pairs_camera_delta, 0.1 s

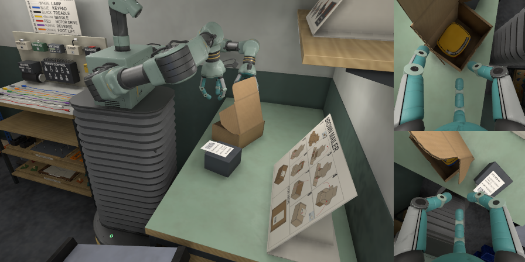R 76 -149 1040, 12 81 58, -37 58 -73, 36, tips 0 -26 147, 22 13 147, -22 13 147. L 234 -187 1271, -17 99 -1, -89 -16 -42, 69, tips 0 27 147, 67 -32 151, -23 -13 146. Base. Camera 645, 1 -87 -49

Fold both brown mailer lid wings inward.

R: position x=+8 y=+0 z=+20 rotation rx=-0.5 ry=-9.2 rz=-4.5 grip=+1 thumb thumb_x=+0 thumb_y=+0 thumb_z=+0 index index_x=+0 index_y=+0 index_z=+0 middle middle_x=+0 middle_y=+0 middle_z=+0 | L: position x=+0 y=+0 z=+0 grip=+1 thumb thumb_x=+0 thumb_y=+0 thumb_z=-1 index index_x=+0 index_y=+0 index_z=+0 middle middle_x=+0 middle_y=+0 middle_z=+0 | base forward=+0 left=+0 turn_left=+0.0
